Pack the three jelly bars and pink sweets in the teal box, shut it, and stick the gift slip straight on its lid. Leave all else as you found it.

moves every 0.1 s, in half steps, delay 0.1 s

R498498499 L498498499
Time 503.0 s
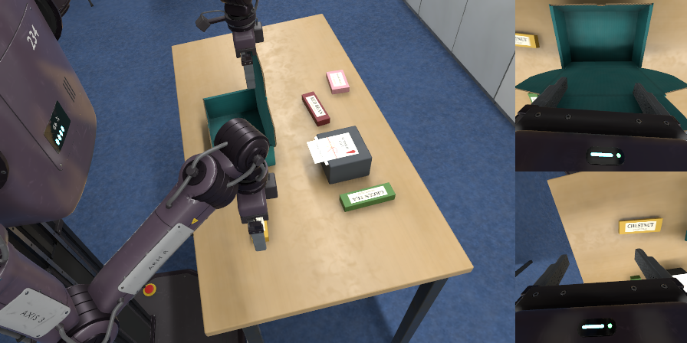C551 R481667353500600500488500599110e417644297 L476657456500600500489500599110e411564480

R498494499 L497494498
R499482497e502482501 L498480496e503482499
R498466496e502464501 L499464497e505464499
R498454496e502456504 L499452497e504454500
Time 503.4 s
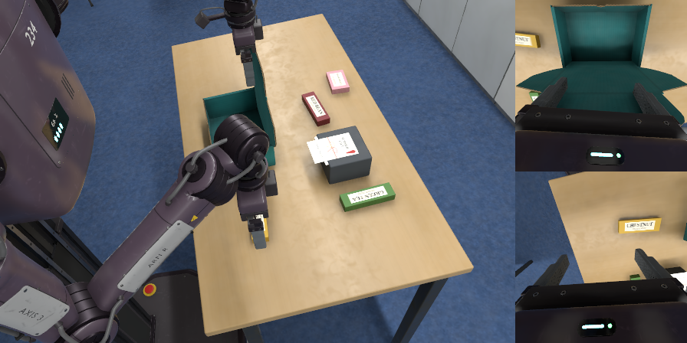C551 R482664353500600500488500599110e417643297 L476654456500600500489500599110e411562480

R497446498e506458506 L497446498e500456500
R498448499e506458506 L497448498e500458500
R498456499e503458502 L498456496e503458499
R499462497e502458501 L498460496e505458499
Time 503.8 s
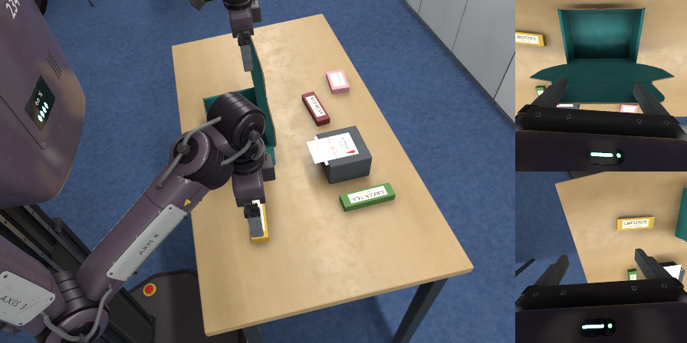C551 R481653353500600500488500599110e418633297 L476643456500600500488500599110e410553480

R499460497e502458501 L499458497e505456499
R497462498e501458503 L498462499e505458499
R497472498e498460499 L498472499e507460500
L497486498
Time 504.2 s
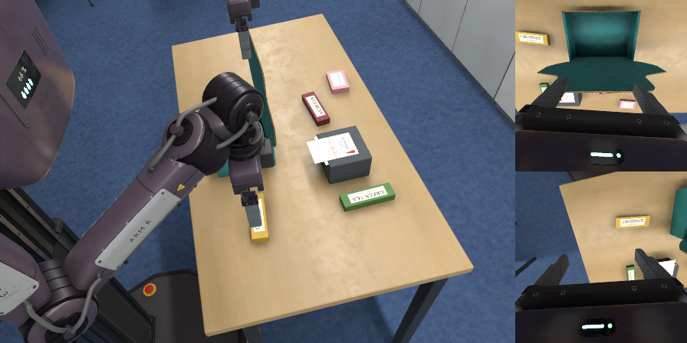C551 R481645353500600500488500599110e418624297 L476635456500600500488500599110e411543480

hold
hold
L499496497
hold
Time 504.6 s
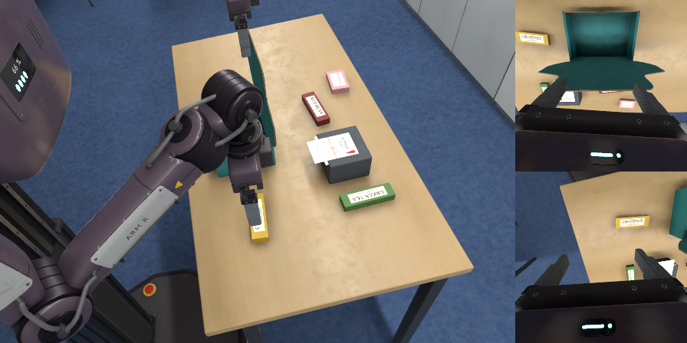C551 R481645353500600500488500599110e417621297 L476634456500600500488500599110e411541480

R500500496501500498460 L500498493501500498460
R513512487502500492460 L512498479500496496460
R530530474502500480460 L529498459502492489460
R557554455504500458500 L553496431503484479500
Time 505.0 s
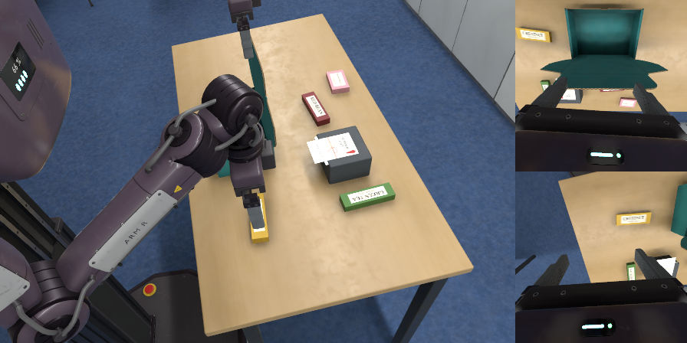C551 R484647351504600501488500599108e417621296 L478634453502600500486500599110e412541479

R578570444508500440462 L573496409501474468500
R587574440511498432500 L583494396497462454460
R583572440510498436500 L584492399493454445473
R559554452 L562494428492462455500
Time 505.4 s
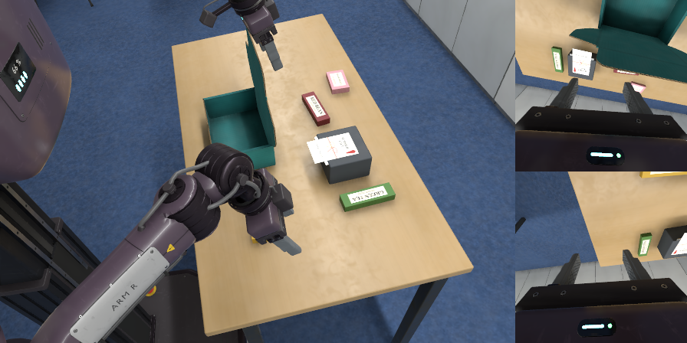C551 R501662340546589505488501599070e418617269 L495634433529596504465507593067e421540477

R532534470500500500500 L536496459490474471500
R514526485497500517500 L524496475489480479500
R509524485498500520500 L519498476490482482500
R512524479498500520500 L520496475491482483500
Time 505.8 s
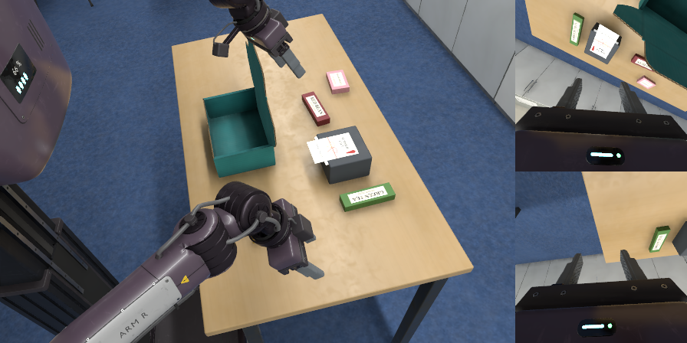C551 R508670333547588505488500599062e420615264 L503633423548588505449523583062e427542475

R516526477498500520500 L521496468492482481500e517524494
R516526477498500520500 L525496466492484481500e505554499
R514522480499500518500 L520500470491484488500e498578496
R509518485498500515500 L516504477490484494500e492590493
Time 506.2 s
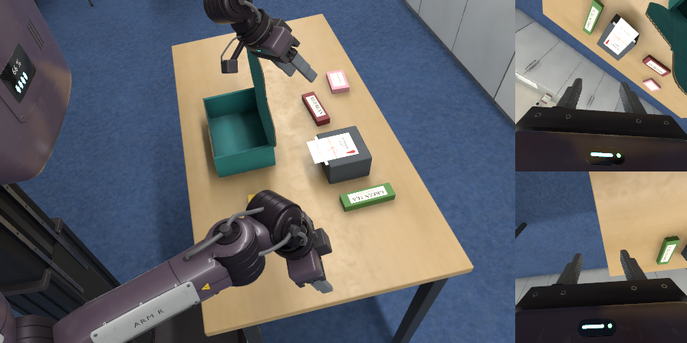C551 R512676329533594504488500599062e417619277 L509633417558581507443535574062e430549474

R508516486498500515500 L512508479489484496500e490588489
R508516486498500515500 L512508479489484496500e492582481
R509516485498500515500 L514508476489484496500e495578478
R510516483498500515500 L514508476489482496500e497570475
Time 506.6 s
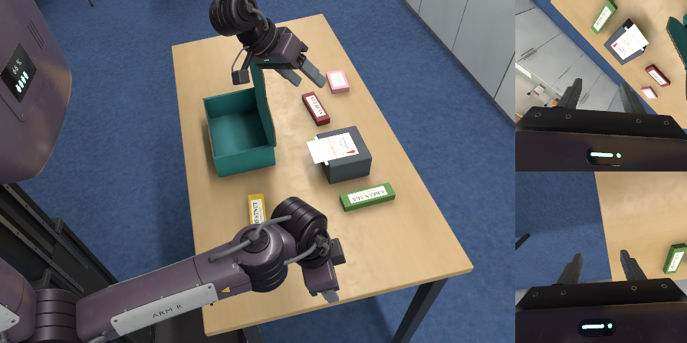C551 R514680326521598503487500599062e420621286 L512635413559580507435543563062e428567472

R511516486498500515500 L514508476489482496500e498562473
R509516485498500515500 L514508476489484496500e498554473
R509516485498500515500 L514508476488484497500e500550472
R509516485497500512500 L514526476484476504500e497580447
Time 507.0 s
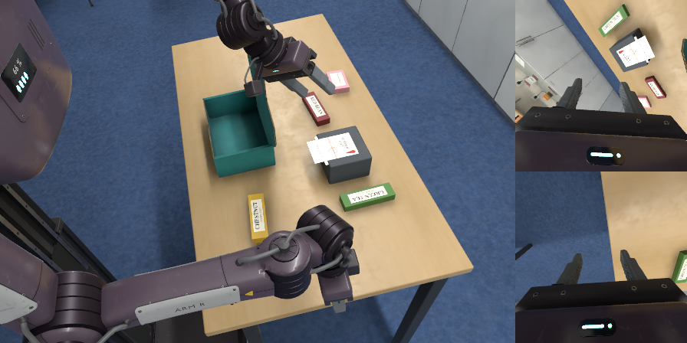C551 R516684323509600501487500599062e426620292 L516637408560579507429550550062e427581466

R511518486498500511500 L514552473477468514500e492610412
R512518484499500509500 L509570473473462521500e492610393
R511514486500500507500 L507582476472458527500e497590384
R505506491 L499606486473452537500e503574374
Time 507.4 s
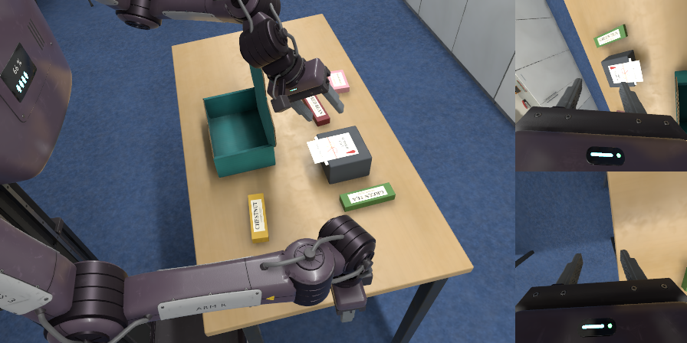C551 R519689320501600500487500599062e433618294 L519650403548588506414546521062e425602449

L488624493476454539500e507552383
L484626495484464535500e508530414
L489608498491474527500e511514443
L495576501495484516500e513502471
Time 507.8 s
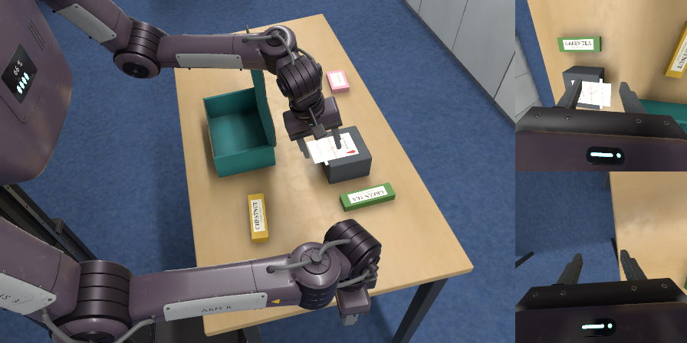C551 R520689319500600501487499599062e435618295 L517677401519598502403519486062e425614425

L499544502499492506500e510498487
L502516504
L502500501501498498500
hold
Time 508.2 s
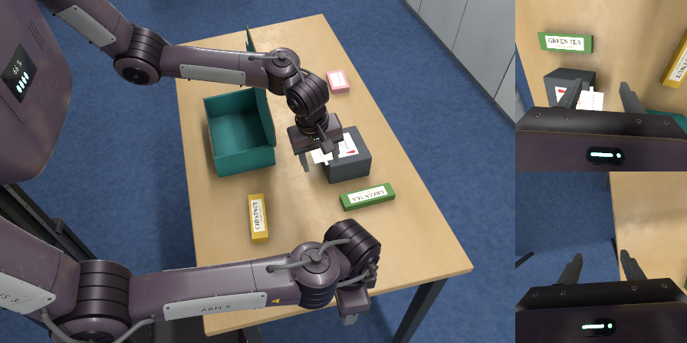C551 R520689319500600501487499599062e435618295 L517686401514599501403514480062e426615420

L500496500
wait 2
R497498498
L497496501
R496498500
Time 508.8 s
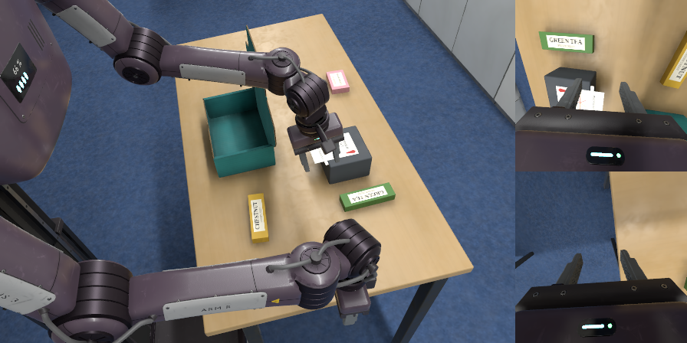C551 R520689319501600501487499599062e435618294 L517685401514599502403514480062e426615420

hold
L498498499
hold
B502505501
B507514503
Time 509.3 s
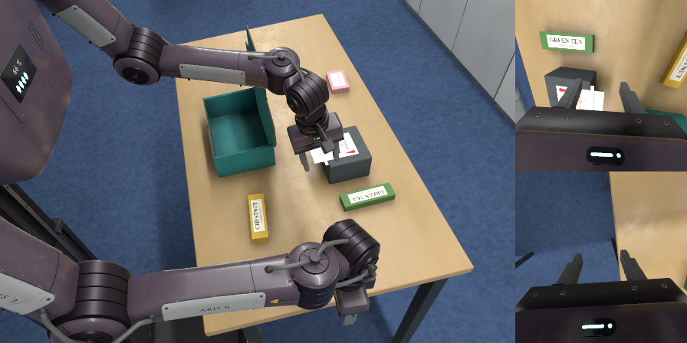C551 R519689319500600501487499599062e434618294 L517685401514599502403514480062e426615420

B512525505
B517536508
R501498510 B521545510
B524552511
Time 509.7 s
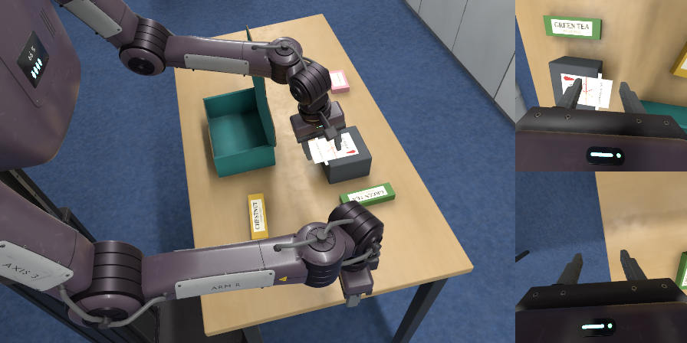C551 R523689331501600501486499599062e439618306 L519685413514599503403514479062e429614431

B525556511
B526557512
B525555512
B523551511
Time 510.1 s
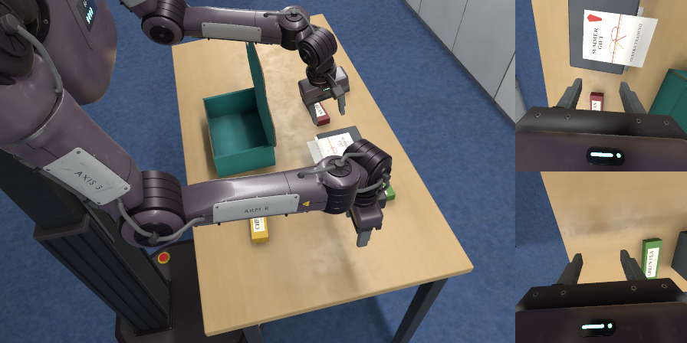C551 R532689362500600501482499598062e448618333 L525685444514599502404514475062e434615458

B521545509
R498498496500500500500 B518537508
B513527506
B507517504
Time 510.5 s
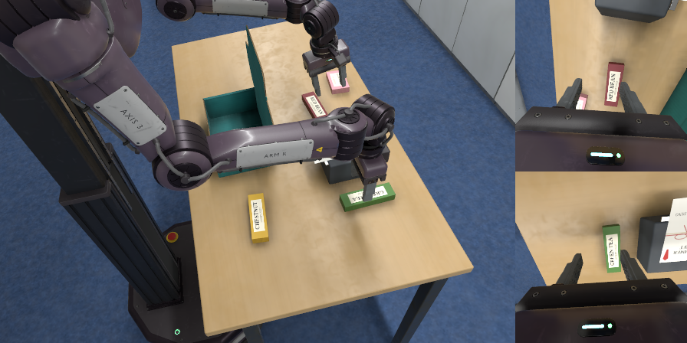C551 R538689388500600500479500598062e455618356 L529685469514599503405514472062e437615480

hold
hold
hold
hold
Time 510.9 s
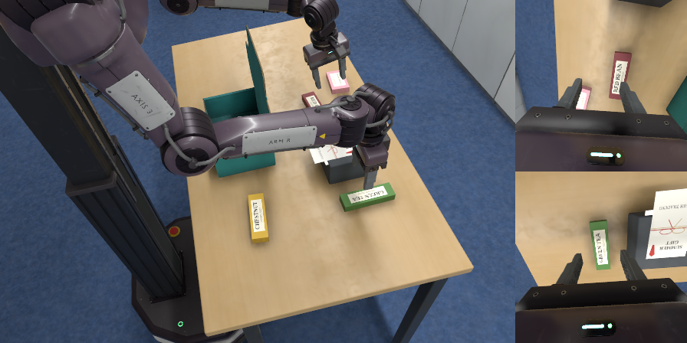C551 R539689393500600500479500598062e457618361 L529685474514599503405514472062e437615485

hold
hold
hold
hold
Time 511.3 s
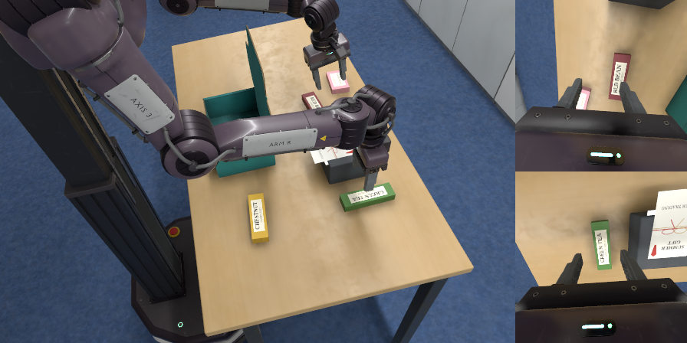C551 R540689393500600500479500598062e457618361 L530685474514599503405514472062e438615485

hold
hold
R498514499
R500534500500498500500
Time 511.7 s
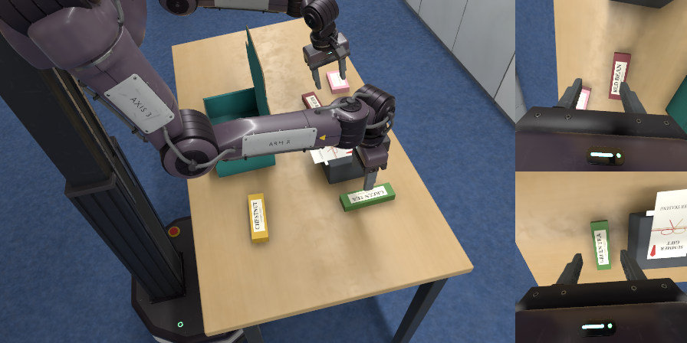C551 R539689393500600500479500598062e457618361 L529685474514599503405514472062e437615485

R500556500
R500574497500498500500
R498576499
R498566499500500500460
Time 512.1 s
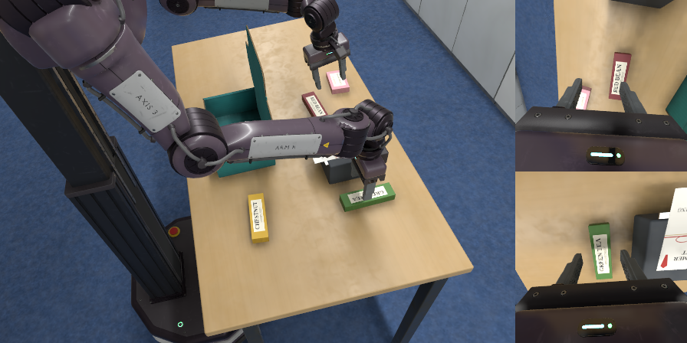C551 R540701393500600500477500597062e461616360 L530685474514599503405514472062e438615485

R497548500498500499460
R497532500500500497460
R497514500501500498460
R497502498500500500460
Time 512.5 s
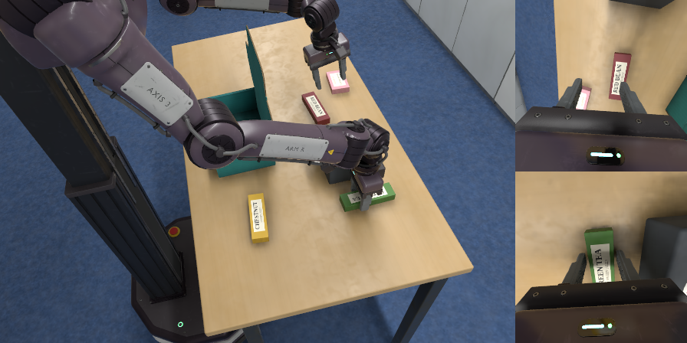C551 R540713393500600500477500597042e467614362 L530685474514599503405514472062e437615485

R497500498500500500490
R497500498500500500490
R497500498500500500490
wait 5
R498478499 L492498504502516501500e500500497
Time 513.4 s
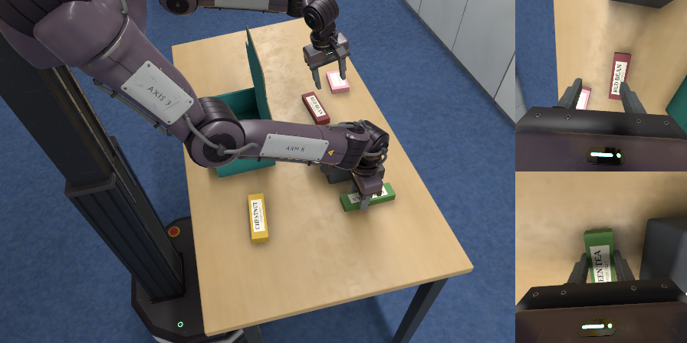C551 R540713393500600500477500597039e467613362 L530685474514599503405514472062e438615485

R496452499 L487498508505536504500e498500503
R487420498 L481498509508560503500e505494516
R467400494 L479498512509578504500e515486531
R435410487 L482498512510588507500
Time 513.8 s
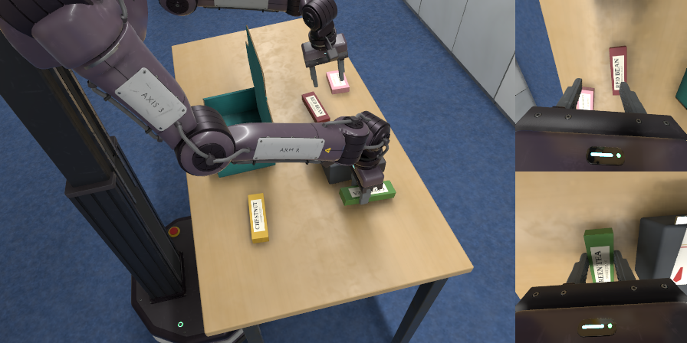C551 R539704393500600500477500597041e461616359 L528685475513599503401513498062e437615487

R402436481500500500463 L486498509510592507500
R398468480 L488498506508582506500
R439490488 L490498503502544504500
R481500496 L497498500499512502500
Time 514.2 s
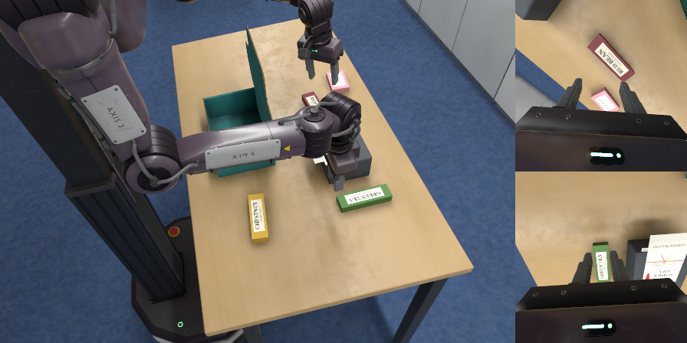C551 R521689389501600500477500597029e439621356 L525685478510599503421507560062e440611494

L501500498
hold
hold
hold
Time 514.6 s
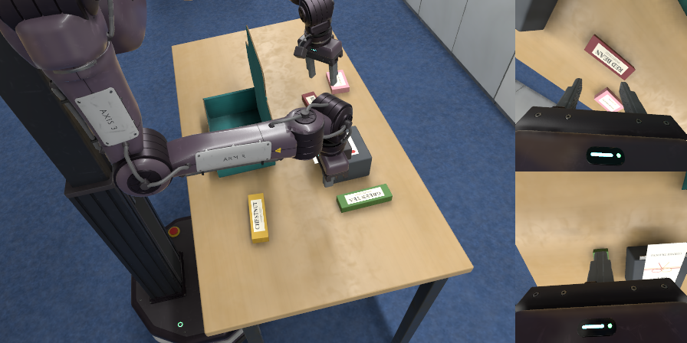C551 R519689389500600500477500597000e437621355 L525685478509600502424506565062e441610494

R513498502500500500540 L492500501502518501500
R537500507500500500540 L489504505503540502500
R562500510500500500540 L493506507505562504500
R574500514500500500540 L490506507506582505500
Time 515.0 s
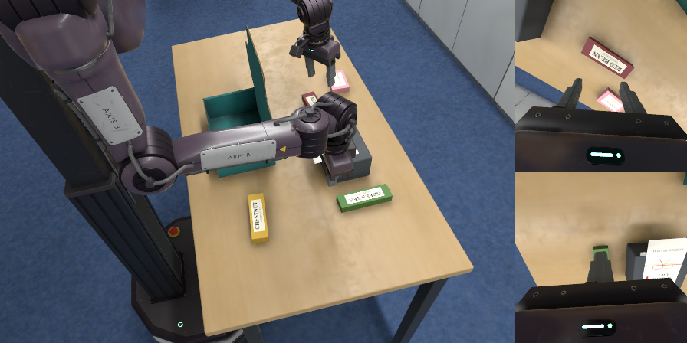C551 R523689390500600500477500597000e441621357 L523686478509600501434505575062e441609496

R563500511500500500540 L491504506506594505500
R541498508500500500540 L488502503505598506500
R518498503501500498540 L488500503504598505500
R502496501501500498540 L488502503504598505500
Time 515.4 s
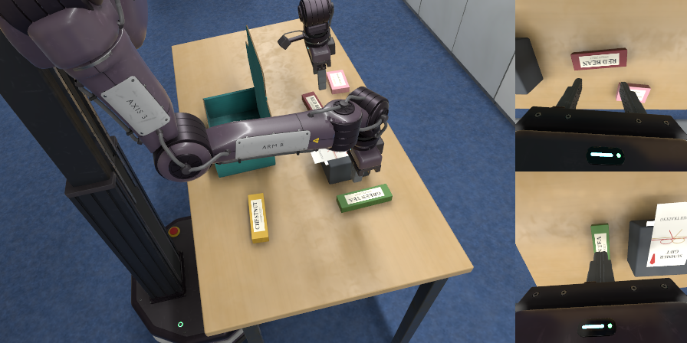C551 R537690392499600500477500597006e455619360 L522687480506600501496499600062e445604502

R496498499500500500540 L490502503504598505500
R498498499500500500527 L490502503502598504500
L491504506502594504500
L489504505502588504500
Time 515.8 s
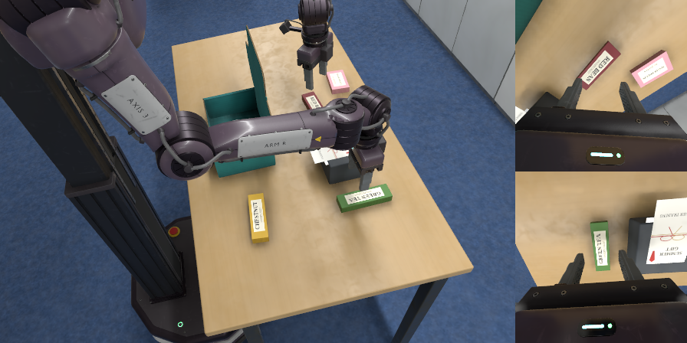C551 R537689392500600500477500597062e455618360 L520688481503600500566498575062e449599506

L488504506500568503500
L488504506500546503500
L492502501500524500500
hold
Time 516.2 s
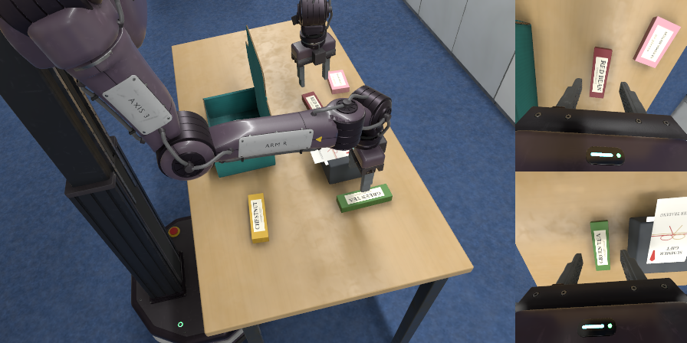C551 R537689392500600500477500597062e455618360 L518690482500600500595500532062e451596508

L498498499500500500500
hold
hold
hold
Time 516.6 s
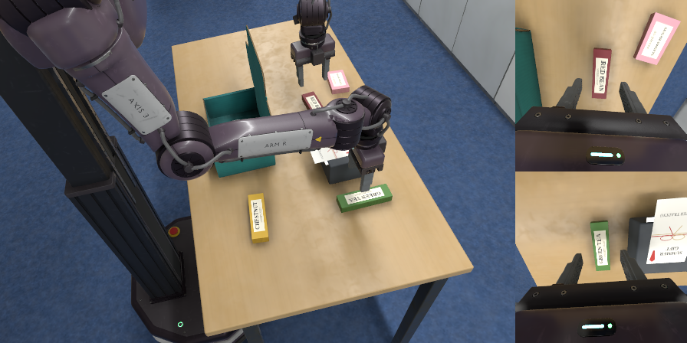C551 R537690392500600500477500597062e455618360 L518690482500600500596500529062e451596508

L497498498
R497508498
R497524498
R498544499
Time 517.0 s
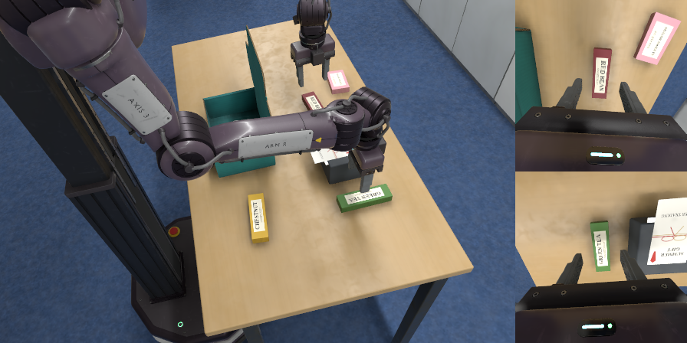C551 R537691392500600500477500597062e455618360 L518690482500600500596500529062e451596508

R500564500
R500572497
R500570497501502498500
R498556499501502498460
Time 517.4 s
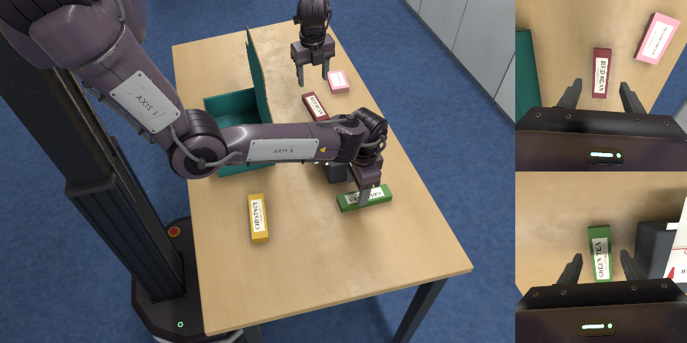C551 R537706392499600500477500597062e460617359 L518690482500600500596500529062e451596508

R497538500500500500460
R497522500500500500460
hold
R497500498501500498460
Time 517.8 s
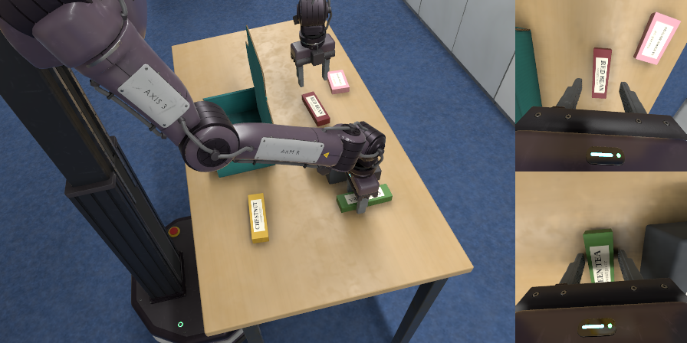C551 R537714392499600500478500598048e465615361 L518690482500600500596500529062e451596508

R498498499501500498460
hold
R498498499
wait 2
R498476499
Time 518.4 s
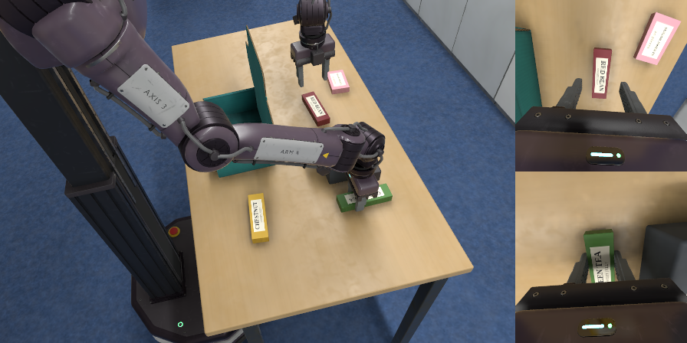C551 R537714392500600500478500598039e465615361 L518690482500600500596500529062e451596508

R496450499
R485422497
R470404493
R438410487
